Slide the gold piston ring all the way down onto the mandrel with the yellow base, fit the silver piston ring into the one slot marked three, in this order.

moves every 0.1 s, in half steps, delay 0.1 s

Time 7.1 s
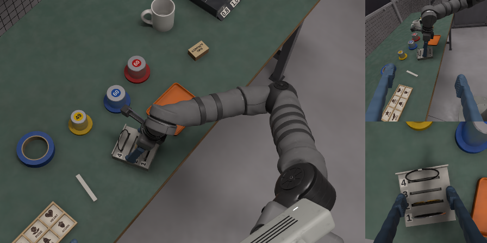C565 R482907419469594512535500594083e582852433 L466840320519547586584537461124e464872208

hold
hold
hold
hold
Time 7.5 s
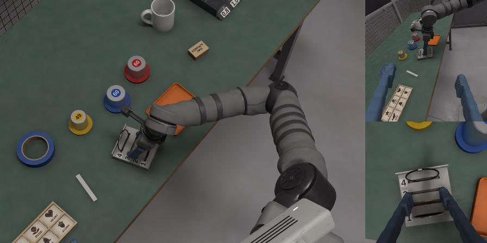C565 R482907419469594512535500594055e582852433 L466840320519547586584537461124e464872208

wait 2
R500494500
R498486500
R494468502
R490452503
R486428505
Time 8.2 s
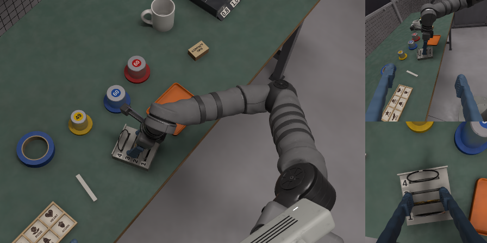C565 R481904420469594512535500594055e582851433 L466840320519547586584537461124e464872208

R477412509e471448520
R463410516500502502500e461448518
R445422523502504504500e451456513
R420450532503506510500e442468505
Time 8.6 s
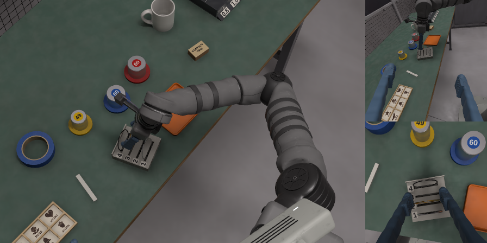C565 R477891421469594512535500594055e577845436 L466840320519547586584537461124e464872208

R400476543505510512500e432482496
R383498550507512516500e426488490
R377510551507512518500e425490486
R381514550507512518500e429492484
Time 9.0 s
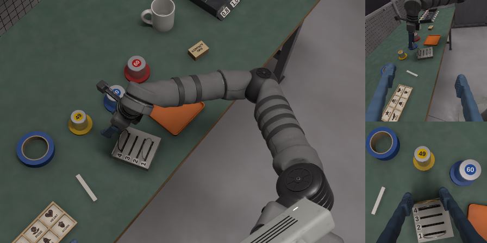C565 R461887428464592516540500591055e567841436 L466840320519547586584537461124e464872208

R395514544507510516500e437492485
R420512534507508514500e451492487
R445510523505506510500e466492492
R469506514
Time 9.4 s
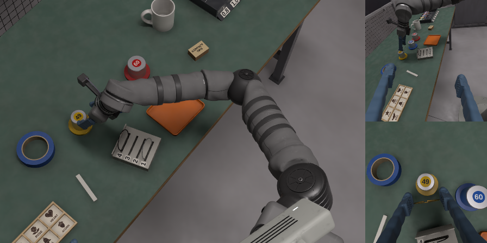C565 R444889436457588522545500589055e555839434 L466840320519547586584537461124e464872208

hold
hold
R498500500
hold
hold
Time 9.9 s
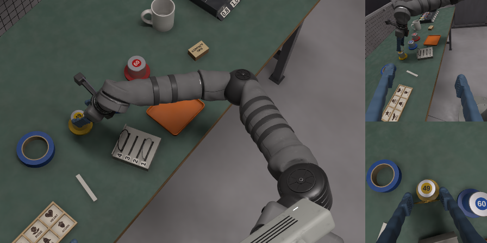C565 R442890437456587523546500589055e553838433 L466840320519547586584537461124e464872208

R498506502
R496514504
R492524506
R487528509
R481524511
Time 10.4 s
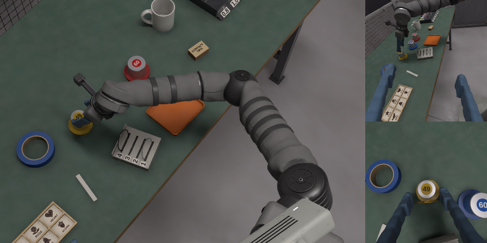C565 R441891437456587523546500589055e553839433 L466840320519547586584537461124e464872208

R475516513
R471508514
R471504514
R473506515
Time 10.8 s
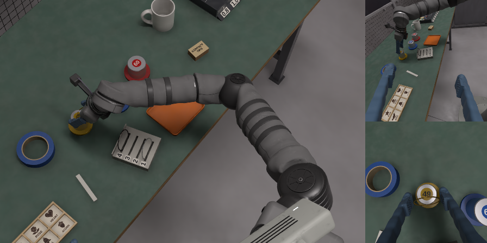C565 R438895439456587523546500589055e549840431 L466840320519547586584537461124e464872208

R479512511
R486518507
R494522504
R498522500
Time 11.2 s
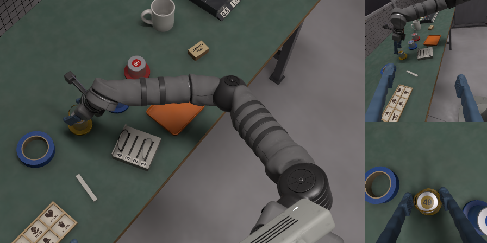C565 R434896441456587523546500589055e546841429 L466840320519547586584537461124e464872208

R502520500
R502514498
R502508498
hold
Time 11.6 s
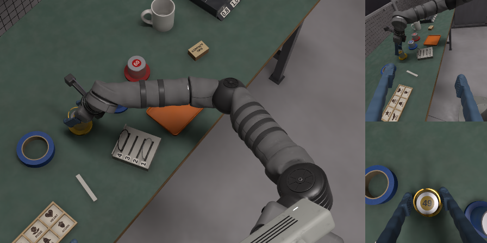C565 R434899441456587523546500589055e546842429 L466840320519547586584537461124e464872208

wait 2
R502500500
R502502500
R504506500
R502510500
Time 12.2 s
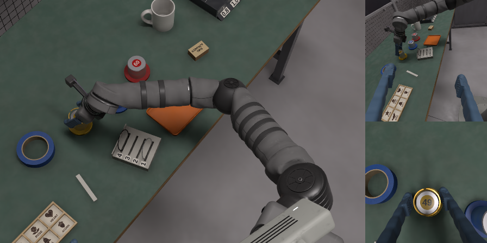C565 R434900441456587523546500589055e546843429 L466840320519547586584537461124e464872208

R502514500
R500518500
R500524498
R500528498
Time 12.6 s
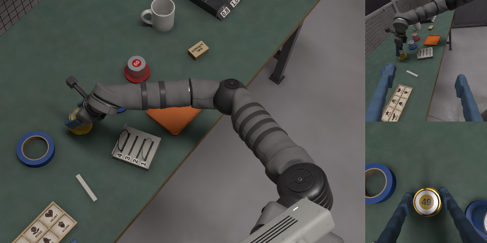C565 R434902441456587523546500589055e547844428 L466840320519547586584537461124e464872208

R500532500
R500530500
R500528500
R500524500
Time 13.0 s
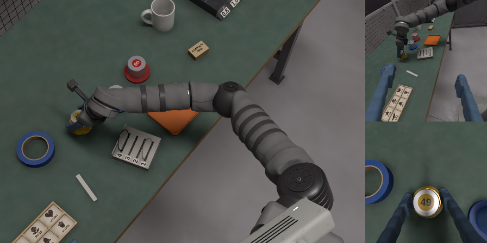C565 R434907441456587523546500589055e547846427 L466840320519547586584537461124e464872208

R500518500
R500512500500500500513
hold
hold
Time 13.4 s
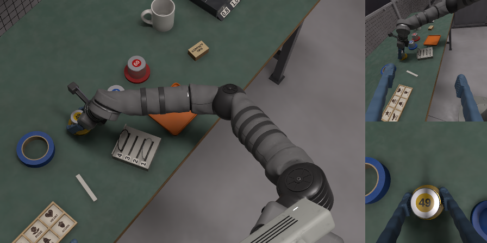C565 R434910441456587523546500589055e547848427 L466840320519547586584537461124e464872208

R500502500
hold
hold
hold
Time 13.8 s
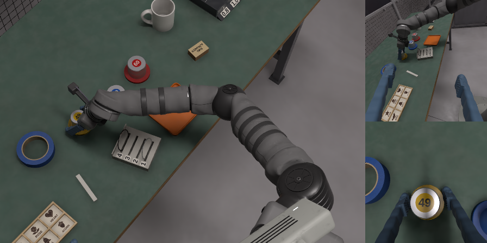C565 R434911441456587523546500589068e546848427 L466840320519547586584537461124e464872208

hold
R500492500
R500480500
R502460500
R504442498
R508424496
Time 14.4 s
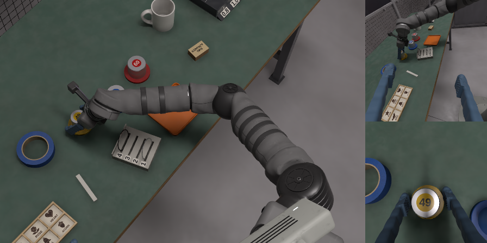C565 R435908441456587523546500589068e547847427 L466840320519547586584537461124e464872208

R516414493500496500500
R525416487498490498500
R535430484496482498496
R539452482494472496500
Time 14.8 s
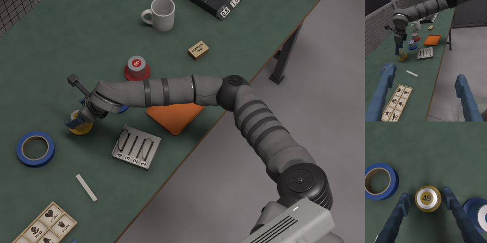C565 R436897440455587523545500589068e549840431 L466840320519547586584537461124e464872208

R543474482494462496494
R543488482494456496500
R545496480492454494500
R545498480492452494500
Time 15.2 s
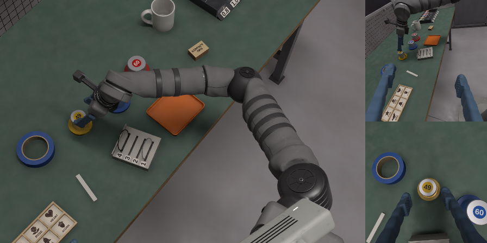C565 R443889437454588512527501596062e556837435 L466840320519547586584537461124e464872208

R545500482492452494496
R545500482492452496500
R547500483492452496500
R547500483492452494500
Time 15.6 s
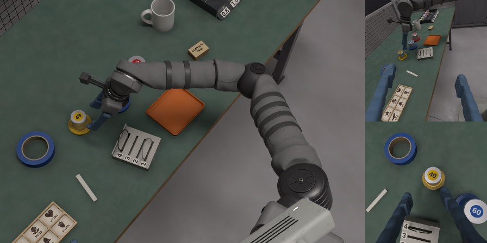C565 R451889434456590496501504600058e563835437 L466840320519547586584537461124e464872208

R547500481492452494495
R547500481492452494500
R547500481492452494500
R547500483492452494500
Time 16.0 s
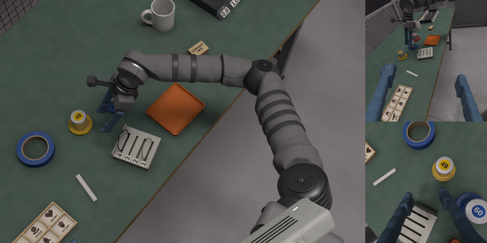C565 R458889431462591482474509596053e567833438 L466840320519547586584537461124e464872208

R547500483492452494496
R547500483492454494500
R547500483494454494500
R549500483494452494500
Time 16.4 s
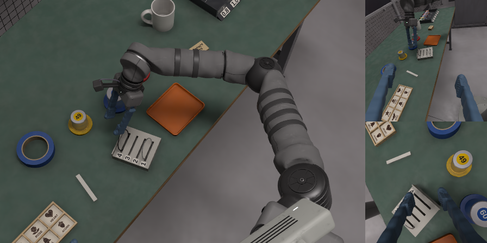C565 R466889427471591469450514585049e568831439 L466840320519547586584537461124e464872208

R549500483492452494495
R549500485492452494500
R547500483492452494500
R549500483494452494500
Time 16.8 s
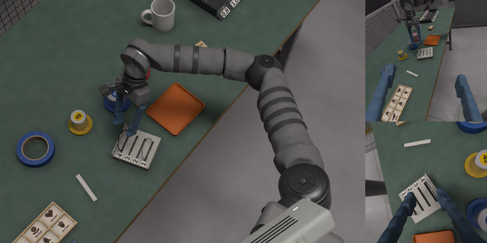C565 R474889425484590459429518568044e567829439 L466840320519547586584537461124e464872208

R547498485494454494497
R545500486494458494500
R539500488494462496500
R528500492494472496500
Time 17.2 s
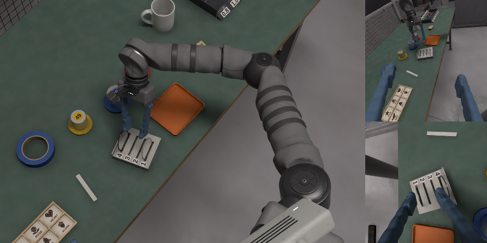C565 R482889422498589454415522547041e566826439 L466840320519547586584537461124e464872208

R520498493496480498500
R510500497498488498500
hold
hold
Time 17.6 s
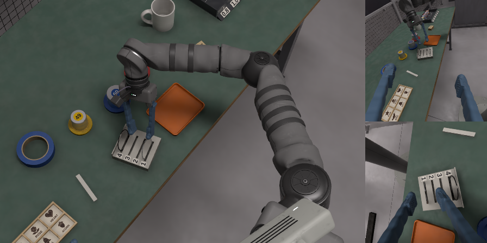C565 R486889421506588452409525534041e564825439 L466840320519547586584537461124e464872208

R500500500
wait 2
R502508498500500500484
R506518496500500500472
R510534497
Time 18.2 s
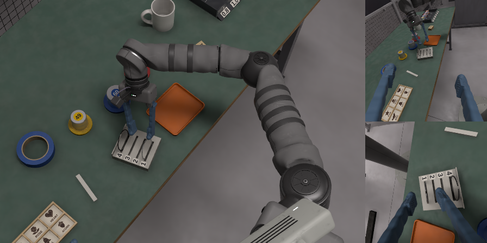C565 R486889420507588452409525533041e564825439 L466840320519547586584537461124e464872208

R512548495
R514554495
R512550495
R510538497
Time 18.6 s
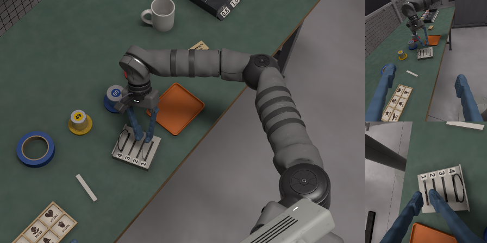C565 R488897419507588452409525533013e565828439 L466840320519547586584537461124e464872208

R506524498
R504514500
hold
hold
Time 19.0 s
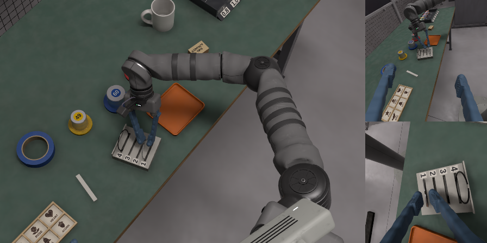C565 R489901419507588452409525533013e566830439 L466840320519547586584537461124e464872208

R500500500500500500487
hold
hold
hold
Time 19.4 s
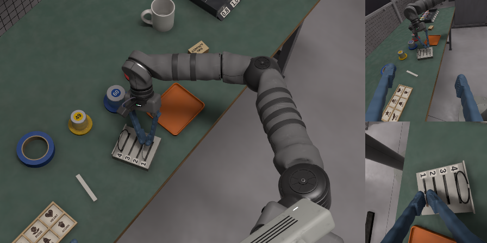C565 R489901419507588452409525533001e567830439 L466840320519547586584537461124e464872208

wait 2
R500494500
R498488502
R496476502
R494468504
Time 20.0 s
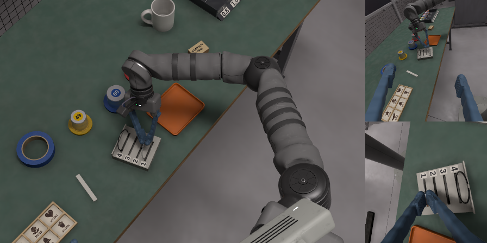C565 R489900419507588452409525533000e567830439 L466840320519547586584537461124e464872208

R490460503502500502500
R486460505502500506500
R478466507505500514500
R469476510507500522500
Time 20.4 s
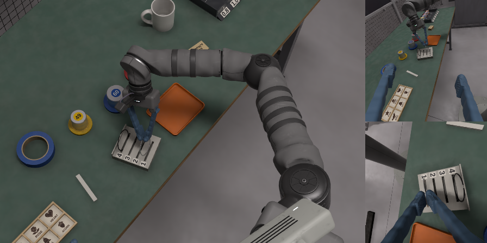C565 R488894420506588453409524533000e566827439 L466840320519547586584537461124e464872208

R463488512510500529500
R461498514510502531500
R469506510509502527500
R480512507507502520500
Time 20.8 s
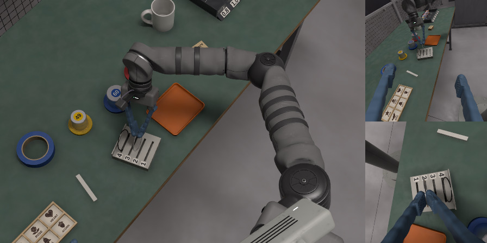C565 R482891422494590458406509534000e569827440 L466840320519547586584537461124e464872208

R488516503503500512500
R494514502
hold
hold
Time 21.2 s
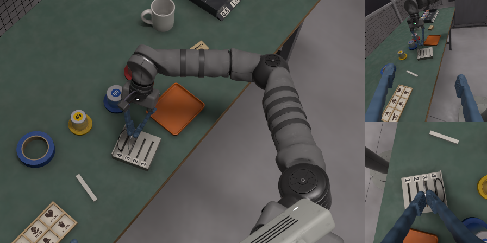C565 R480894423485591460406500535000e572829440 L466840320519547586584537461124e464872208

hold
R500502500
R500504502
R498508502
R498512502
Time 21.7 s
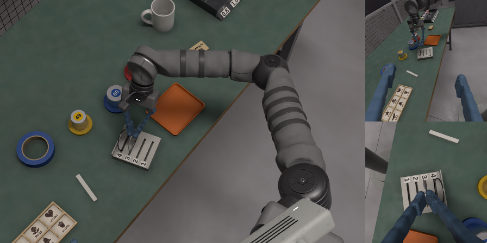C565 R479894423485591460406500535000e572829440 L466840320519547586584537461124e464872208

R498514500
R498514500
R500516500
R500516500
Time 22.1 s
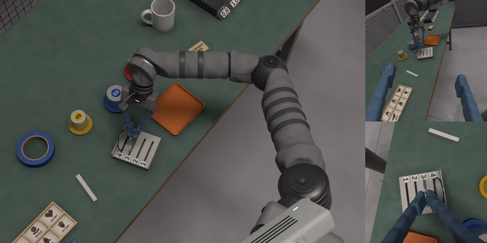C565 R479896423485590460406500535000e572830440 L466840320519547586584537461124e464872208

R500518500
R498516500
R498514500
R498512500500500500510
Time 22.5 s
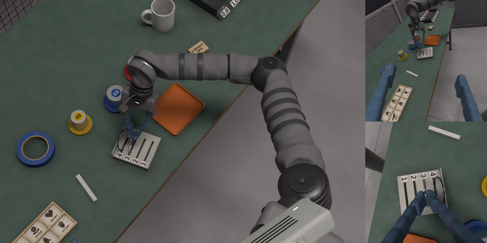C565 R479899423485590460406500535000e571831439 L466840320519547586584537461124e464872208

R500508500500500500507
hold
hold
hold
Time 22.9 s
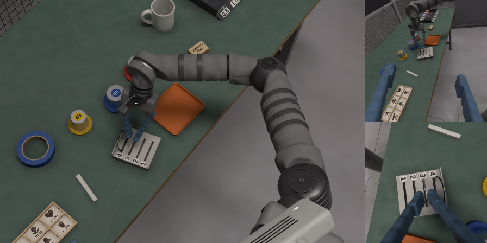C565 R479901423485590460406500535016e571832439 L466840320519547586584537461124e464872208

hold
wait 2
R498492502
R498482502500500500503
R496462502
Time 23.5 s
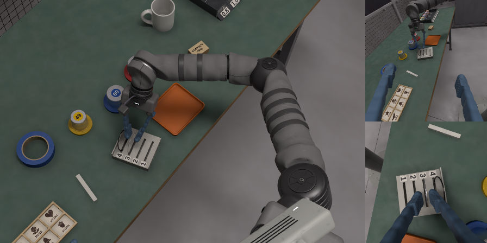C565 R479900423485590460406500535013e571832439 L466840320519547586584537461124e464872208

R498444500500500500516
R506420496
R516404495500500500530
R527398491
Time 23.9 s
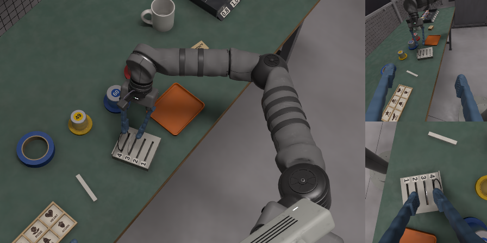C565 R479890423485591460406500535035e571829440 L466840320519547586584537461124e464872208

R533404490500500500506
R529426490
R523448491
R512470495
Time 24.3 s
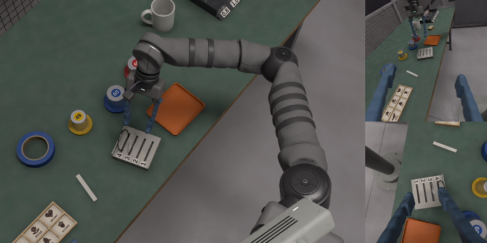C565 R484876421485591461406499535050e577822441 L466840320519547586584537461124e464872208

hold
hold
hold
hold
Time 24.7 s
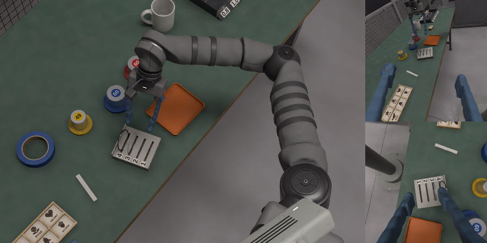C565 R485873421485591460406500535050e578821442 L466840320519547586584537461124e464872208

hold
hold
hold
hold
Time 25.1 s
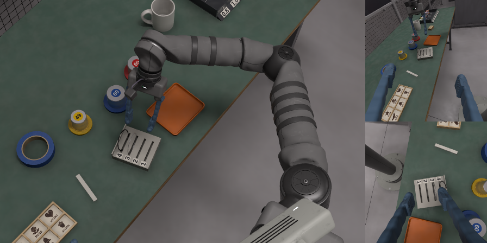C565 R485873421485591460406500535050e578821442 L466840320519547586584537461124e464872208

hold
hold
hold
hold
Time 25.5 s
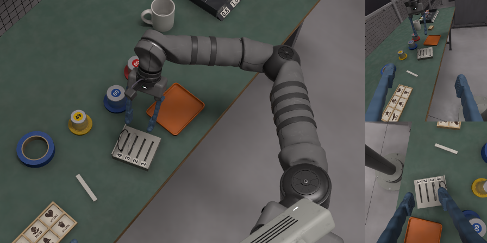C565 R485873421485591460406500535050e578821442 L466840320519547586584537461124e464872208

done
